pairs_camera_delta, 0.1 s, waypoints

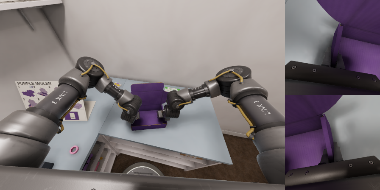R 151 154 724, -4 31 95, 100 -7 6, 9. L -79 161 711, -4 26 97, 100 -6 6, 10. Base. Head 3 48. Camera 662, 0 -67 -74

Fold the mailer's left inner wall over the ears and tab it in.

R: position x=+0 y=+3 z=+7 rotation rx=+3.1 ry=-0.3 rz=+0.1 grip=-9 | L: position x=+0 y=+11 z=+15 rotation rx=+0.7 ry=+0.1 rz=+0.0 grip=-1 | base forward=+0 left=+0 turn_left=+0.0 | head pan=+0.2 tilt=+0.0
